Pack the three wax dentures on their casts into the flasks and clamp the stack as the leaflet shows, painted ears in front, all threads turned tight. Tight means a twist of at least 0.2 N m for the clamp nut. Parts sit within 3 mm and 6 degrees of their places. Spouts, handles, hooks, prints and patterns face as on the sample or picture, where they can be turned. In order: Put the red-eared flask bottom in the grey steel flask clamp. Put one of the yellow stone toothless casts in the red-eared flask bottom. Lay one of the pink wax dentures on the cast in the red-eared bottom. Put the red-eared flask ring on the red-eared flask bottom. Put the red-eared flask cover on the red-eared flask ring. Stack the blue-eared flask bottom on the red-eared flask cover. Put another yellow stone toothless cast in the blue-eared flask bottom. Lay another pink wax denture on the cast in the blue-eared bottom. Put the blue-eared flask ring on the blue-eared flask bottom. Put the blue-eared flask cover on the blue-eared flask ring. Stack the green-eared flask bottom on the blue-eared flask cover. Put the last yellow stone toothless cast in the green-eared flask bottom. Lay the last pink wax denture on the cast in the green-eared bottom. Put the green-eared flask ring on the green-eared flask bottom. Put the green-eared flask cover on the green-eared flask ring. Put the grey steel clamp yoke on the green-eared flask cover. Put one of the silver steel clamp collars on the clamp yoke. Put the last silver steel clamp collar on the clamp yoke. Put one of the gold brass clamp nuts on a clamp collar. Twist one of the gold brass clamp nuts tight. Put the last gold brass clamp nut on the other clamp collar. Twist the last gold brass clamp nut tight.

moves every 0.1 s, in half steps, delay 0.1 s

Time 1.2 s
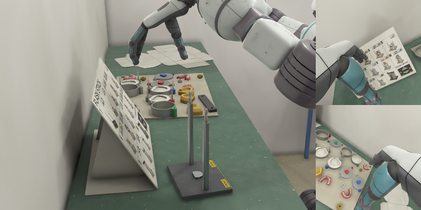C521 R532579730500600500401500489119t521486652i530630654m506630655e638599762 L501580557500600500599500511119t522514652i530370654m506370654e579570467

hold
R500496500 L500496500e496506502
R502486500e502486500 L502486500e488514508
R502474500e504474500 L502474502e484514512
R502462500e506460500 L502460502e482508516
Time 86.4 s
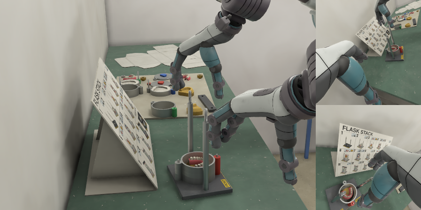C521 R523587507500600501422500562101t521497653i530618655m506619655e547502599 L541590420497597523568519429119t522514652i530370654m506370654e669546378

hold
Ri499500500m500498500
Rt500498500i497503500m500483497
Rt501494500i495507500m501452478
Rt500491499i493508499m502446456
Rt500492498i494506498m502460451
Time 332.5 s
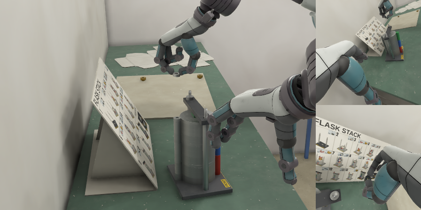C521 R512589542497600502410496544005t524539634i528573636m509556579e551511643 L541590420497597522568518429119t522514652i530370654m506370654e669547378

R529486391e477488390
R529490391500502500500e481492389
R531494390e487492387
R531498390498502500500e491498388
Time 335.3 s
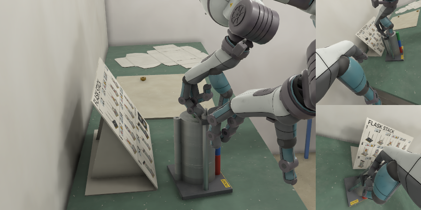C521 R526601492505600496412506547005t525539634i527572635m509556579e541518592 L542590420497597523568519429119t522514652i530370654m506370654e669547378

R500500500t501505498i501496498
Rt500502499i500499499
Rt500499500i500501500
hold
Rt500498500i500501500
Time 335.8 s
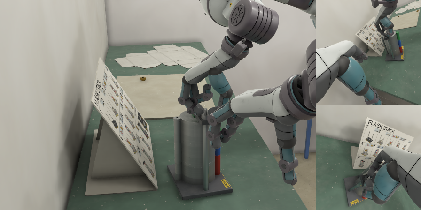C521 R526601492505600496412506547006t525539634i527573635m509556579e541518592 L541590420497597523568519429119t522514652i530370654m506370654e669547378

Rt500497500i500505500m500499503
Rt500495500i499508500m500499507
Rt500495500i499508500m500500507
Rt499497500m500500508
Rt499500500m500500506
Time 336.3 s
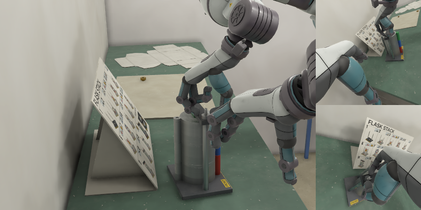C521 R526601492505600496412506547014t525534633i526581635m509555585e541518592 L541590420497597522568519429119t522514652i530370654m506370654e669547378

Rm500499505
Rm500499503
R500498500
R500488500m500500501
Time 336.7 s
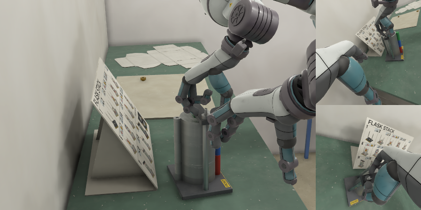C521 R526601492505600496412506547015t524534633i526583635m509554592e541518592 L541590420497597522568519429119t522514652i530370654m506370654e669547378

R500476500
R500456500
R500442500e513466507
R500448500
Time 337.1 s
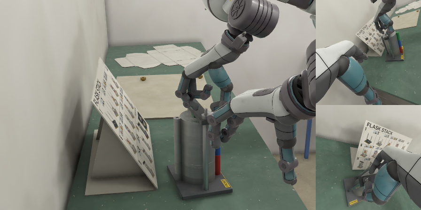C521 R526596492505600496412506547015t524534633i526583635m509554593e542516593 L541590420497597523568519429119t522514652i530370654m506370654e669547378

R500464500
R500484500
R500494500
hold
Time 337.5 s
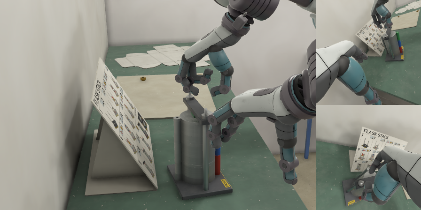C521 R526587492505600496412506547015t524534633i526583635m509554593e543511594 L542590420497597523568519429119t522514652i530370654m506370654e669548378

hold
hold
Rt501497505i499505507m500500505
Rt500484515i500520517m499502524
Rt499468519i501536518m498527550
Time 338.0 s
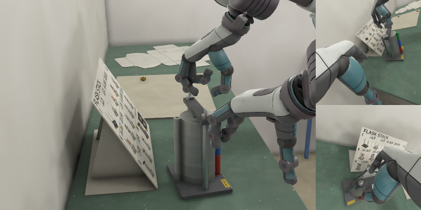C521 R526587492505600496412506547019t524531637i525587641m509554597e543511594 L541590420497597522568519429119t522514652i530370654m506370654e669548378

Rt500461512i504537508m500567552
Rt499470503i507519501m502563532
Rt498485498i507508499m502537508
Ri505504500m501519500
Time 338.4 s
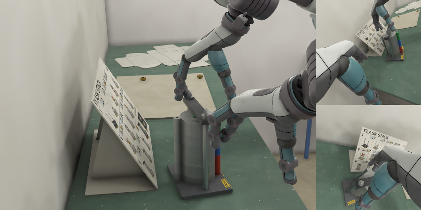C521 R526587492505600496412506547113t523489653i531626654m508617655e543511594 L541590420497597522568519429119t522514652i530370654m506370654e669548378

Ri502503499
hold
hold
hold
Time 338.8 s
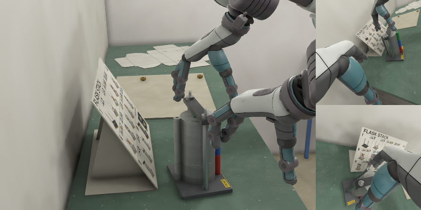C521 R526587492505600496412506547119t522487652i534626655m509630655e543511594 L541590420497597523568519429119t522514652i530370654m506370654e669548378

hold
R499490508t500507502i500500499m500499500
R498482520t500511502i500497500m500495500
R497478549t500513501i500494499m500492500
R495484577500498500500t500512500i500495499m500490500
R494490599500496500500t499510500i500496498m500490500e506492600
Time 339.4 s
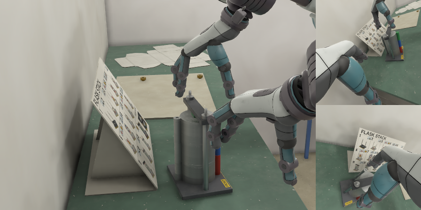C521 R526584496505600496412506547105t522497654i533620657m509625655e544510599 L541590420497597523568519429119t522514652i530370654m506370654e669548378

R495498611500496500500t499510500i501495499m500489500e511492611
R497502613500494500500t500510500i501492500m500489500e516498617
R497506611500492500500t500511500i500490500m500489500e520506619
R497510609502490500500t500510500i500490500m500490500e523514616
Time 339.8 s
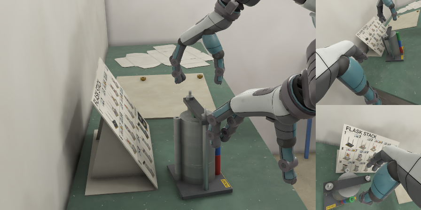C521 R525583519504600496410506544080t521511653i534612655m509611655e546509622 L541590420497597523568519429119t522514652i530370654m506370654e669547378

R497512611502490500500t500509500i500490500m500490500e530518620
R499514611500488500500t500508500i500490500m500489500e538520621
R499516611500488500500t500508500i500489500m500489500e546520622
R501518610502488500500t500508500i500489500m500489500
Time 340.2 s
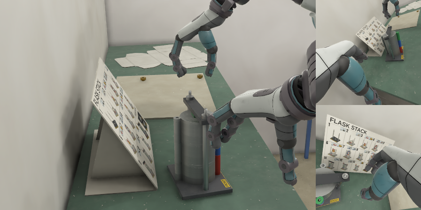C521 R524586542504600496407505536055t521522654i534598655m509597655e552512648 L541590420497597523568519429119t522514652i530370654m506370654e669547378

R501522610502486500500t500502500i500494500m500495500
R501520608500486500500t500503500i500495500m500496500e568538618
R501522610500488500500t500503499i500497499m500497499e578536615
R501520610500488502500t500501500i500498500m500498500e585540610
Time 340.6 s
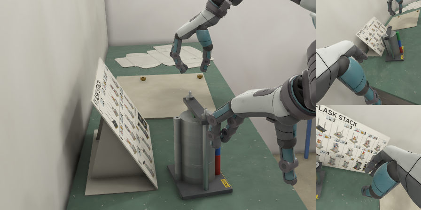C521 R524590566504600497404505527039t521528654i534588655m509588655e565520673 L541590420497597523568519429119t522514652i530370654m506370654e669547378

R501520608500486502500t500502500i500498500m500499500
R503520608500486500500t501507499i499496500m500497499
R503522610500488500500t501500500i500499500m501500500e606554592
R503522610502488502500t500498500i500501500e611552586
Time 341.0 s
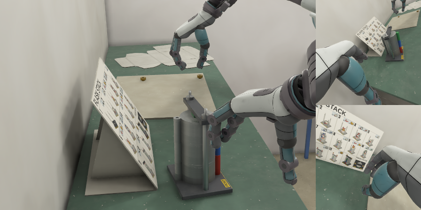C521 R525594589504600497402504517032t521532653i533584655m509585654e584530696 L541590420497597523568519429119t522514652i530370654m506370654e669547378

R505520608502488502500e612558575
R507520608500488500500m500501500e617560567
R509522610500486500500e620556555
R509522610500486502500
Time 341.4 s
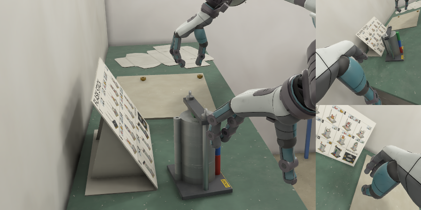C521 R526599612503600498400503508034t522531653i533585655m510586654e608542712 L541590420497597523568519429119t522514652i530370654m506370654e669547378

R509520610500488502500
R513522609500488500500
R513520607500486502500
R513522609502486502500
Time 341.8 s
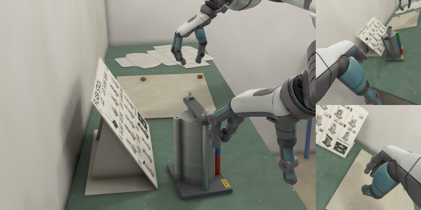C521 R528604636503600498400503498035t522531653i533585655m509586654e633554721 L541590420497597523568519429119t522514652i530370654m506370654e669548378

R515522609502488502500
R517520609500488500500
R519520607500488500500e580540496
R519522607502486502500e576542495
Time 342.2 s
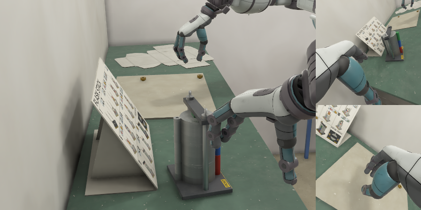C521 R531608659502600499401502488035t522531653i533585655m509586654e654563723 L541590420497597523568519429119t522514652i530370654m506370654e669548378

R519522607502486502500e563536492
R521522608500488500500
R521520608500488500500
R523522608502488502500e545518492
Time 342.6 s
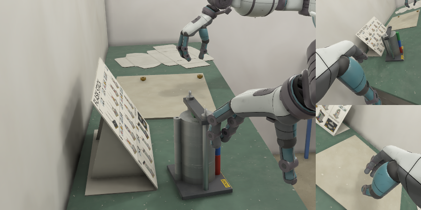C521 R536613682501600499402501479035t522531653i533585655m509586654e669571721 L541590420497597523568519429119t522514652i530370654m506370654e669547378

R522522606502488502500e533522491
R522520606502490500500e525516493
R521520607502492500500e518512494
R522532606502494500500e514514495
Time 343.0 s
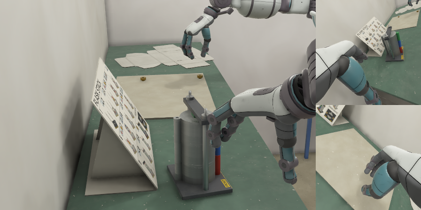C521 R540617705499600500405499470035t522531653i533585655m509586654e676574719 L541589420496597523568519429119t522514652i530370654m506370654e669547378

R518528603500496502500e508508497
R519542591500496500500e504502500
R515546573502498500500e498504500
R506540542e498502500
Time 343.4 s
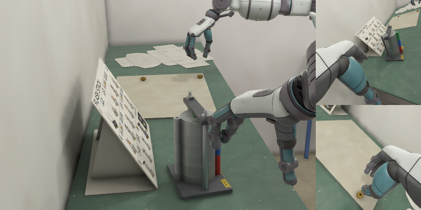C521 R545625726499600500406499466035t522531653i533585655m509586654e679577718 L541590420497597523568519429119t522514652i530370654m506370654e669548378

R504534516e498502500
R500520500e500500500
Re498500500
hold
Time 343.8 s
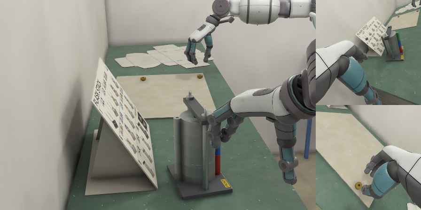C521 R546631732500600500406500466035t522531653i533585655m509586654e679577718 L541590420497597522568519429119t522514652i530370654m506370654e669548378

hold
R502510500
R502520500
R500540500
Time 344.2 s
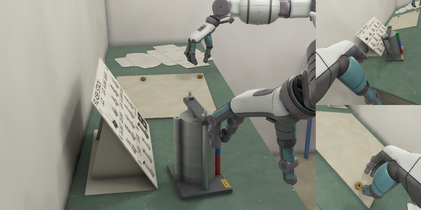C521 R546632732499600501406500466035t522531653i533585655m509586654e679577718 L541590420497597523568519429119t522514652i530370654m506370654e669547378

R500556500e496504500
R500562500e494506501
R500556502e496504500
R500540500e496502500
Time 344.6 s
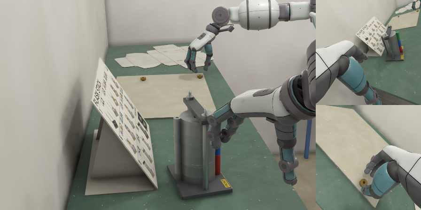C521 R546643732500600501406500466035t522531653i533585655m509586654e678578718 L541590420497597522568519429119t522514652i530370654m506370654e669548378

R502524500e498502500
Re498502500
R502504500
hold
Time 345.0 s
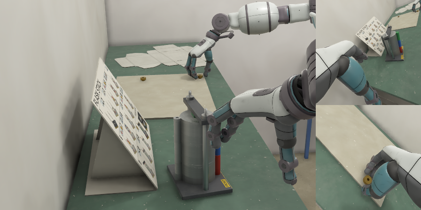C521 R546649732500600501406500466035t522531653i533585655m509586654e678578718 L541590420497597522568519429119t522514652i530370654m506370654e669548378

hold
Rt500501500i500498500m500498500
Rt500505500i500495500m500495500
R500500498
Rt500504500i500495500m500495500
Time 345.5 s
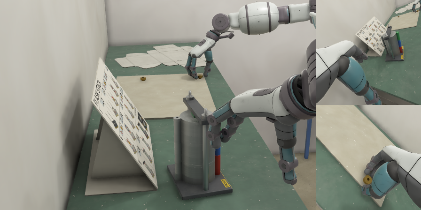C521 R546649732499600501406500466031t522532653i533583655m509584654e678578718 L541590420497597522568519429119t522514652i530370654m506370654e669548378

Rt500504500i500495500m500495500
Ri500495500m500495500
Rt500504500i500495500m500495500
Rt500499500i500495500m499500500
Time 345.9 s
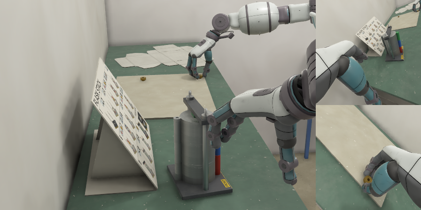C521 R546649732499600501406500466020t522537653i534577655m509578655e678578718 L541590420497597523568519429119t522514652i530370654m506370654e669548378

Rt500502499i500499499m500498499
Rt500508498i499498499m500496498
Rt501512497i499497498m500495498
Rt501509498
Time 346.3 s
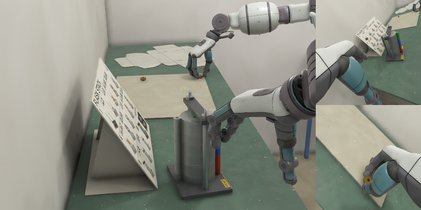C521 R546649732500600501406500466019t522537653i534575654m509576654e678578718 L541590420497597523568519429119t522514652i530370654m506370654e669548378

R500498500t501509498i499496499
R500492500
R500482500
R500468500
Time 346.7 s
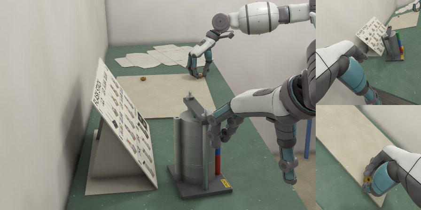C521 R546648732499600501406500466017t522538653i533575655m509576654e678578718 L541590420497597522568519429119t522514652i530370654m506370654e669548378

R500456500
R500460500e500500500
R500470500e498502500
Rt501510497i500495498m499495498e498502500
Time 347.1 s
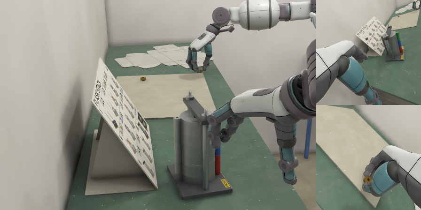C521 R546640732499600501406500466017t522538653i533575655m509576654e679577718 L541590420497597523568519429119t522514652i530370654m506370654e669547378

Rt501512497i500494498m499494498
Rt501513496i499493498m500493497
hold
R500496500t501513497m500494498
